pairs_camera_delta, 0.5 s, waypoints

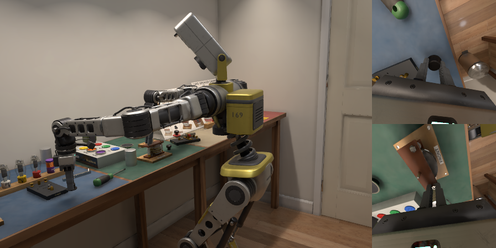R -176 81 1566, -9 99 11, 66 14 -74, 9. L -407 216 1179, 4 98 21, 26 19 -95, 27. Base. Camera 501, -4 -98 -21

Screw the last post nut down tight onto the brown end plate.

R: position x=+0 y=+5 z=+1 rotation rx=+0.1 ry=+1.9 rz=+0.5 grip=-9 | L: position x=+0 y=+0 z=+0 grip=-15 | base forward=+0 left=+0 turn_left=+0.0
